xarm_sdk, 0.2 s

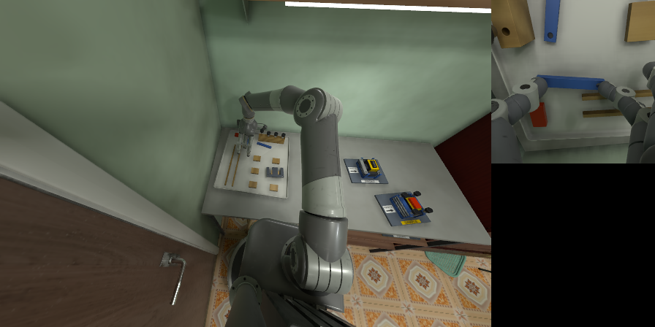R 649 313 53, 0 0 -100, -100 5 0, 67, tips 0 -46 176, 30 95 176, 0 44 178, -30 95 176. Base. Camera 7 174 835, 52 12 -85, 24 -97 0
arm.set_servo_cartesian([648.8, 313.4, 52.8, -180.0, 0.2, -93.1])
arm.set_gripper_position(373)
arm.move_thumb(0.0, -46.0, 175.8)
arm.move_index(30.3, 94.7, 176.0)
arm.move_middle(0.0, 44.2, 178.3)
arm.move_ring(-30.3, 94.7, 176.0)
base.move(0.0, 0.0, 0.0)

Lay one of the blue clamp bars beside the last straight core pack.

arm.set_servo_cartesian([648.6, 306.3, 85.6, -180.0, 0.2, -95.1])
arm.set_gripper_position(292)
arm.move_thumb(0.0, -29.0, 172.8)
arm.move_index(30.3, 95.1, 175.9)
arm.move_middle(0.0, 18.2, 172.3)
arm.move_ring(-30.3, 95.1, 175.8)
base.move(0.1, 0.0, 0.0)
